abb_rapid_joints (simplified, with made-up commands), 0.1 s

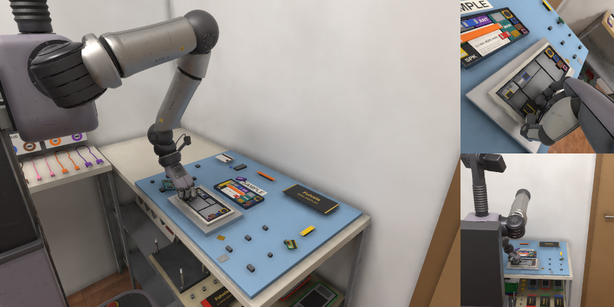R joints 109 5 25 130 70 53 33, 306 -110 35, 12 24 -96, 2 -97 -24, 12, tips 14 22 91, 14 55 92, 6 38 53, -8 36 47. Torso joints 795. Base. Camera -28 -756 486, 56 72 -40, 78 -62 -2
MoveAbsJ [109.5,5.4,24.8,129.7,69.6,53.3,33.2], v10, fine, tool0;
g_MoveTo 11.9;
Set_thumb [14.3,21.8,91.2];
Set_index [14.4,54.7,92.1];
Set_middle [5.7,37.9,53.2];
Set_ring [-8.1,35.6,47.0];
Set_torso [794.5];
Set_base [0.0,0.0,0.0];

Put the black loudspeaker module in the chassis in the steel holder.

MoveAbsJ [109.3,5.4,24.7,129.5,69.5,53.2,33.2], v10, fine, tool0;
g_MoveTo 14.7;
Set_thumb [14.3,18.8,91.2];
Set_index [14.4,56.7,92.1];
Set_middle [5.7,37.9,53.1];
Set_ring [-8.1,35.6,46.9];
Set_base [-0.1,0.0,0.0];
